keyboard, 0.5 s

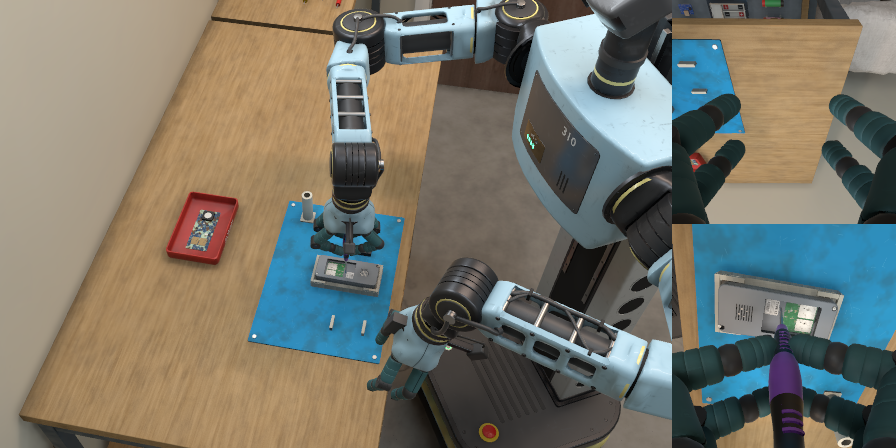R 18 1048 768, -5 100 2, -100 -5 1, 3, tips 18 -10 107, 19 9 108, -19 5 109, -19 -5 109. L 78 957 497, -34 94 7, -19 0 -98, 58, tips 19 37 131, 19 -36 131, -19 -37 131, -19 36 131. Base. Camera 1135, 0 79 62, 100 0 0

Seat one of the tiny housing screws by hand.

R> d23 w5 q53 x3 index 0 0 1
